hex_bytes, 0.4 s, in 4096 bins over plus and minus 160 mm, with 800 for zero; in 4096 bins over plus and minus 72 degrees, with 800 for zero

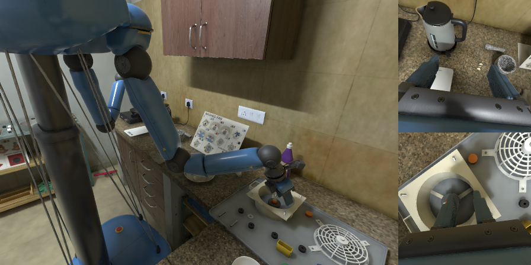R 339 492 555, 47 87 14, 29 0 -96, 35. L -371 306 1318, 53 71 47, 67 0 -75, 94. Base. Camera 1326, 1 39 92, 100 -3 0

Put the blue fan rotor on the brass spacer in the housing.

757CB48267567E7939873800800800800800800000800800800
